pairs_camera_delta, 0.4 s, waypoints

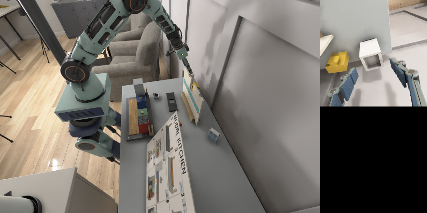R 196 -269 1010, 46 54 71, -19 -72 67, 80. Base. Camera 698, -5 -68 -73

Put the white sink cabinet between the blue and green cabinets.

position x=+18 y=+36 z=+40 | base forward=+0 left=+0 turn_left=+0.0
